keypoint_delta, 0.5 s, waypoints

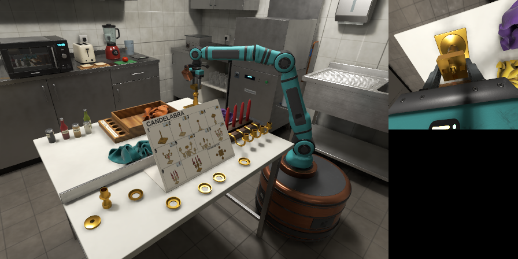R 23 490 1566, 0 100 -1, 63 0 -78, 56. Base. Camera 663, 1 47 88, 100 -2 0

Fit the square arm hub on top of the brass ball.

R500525500507500491494500507 B500500500
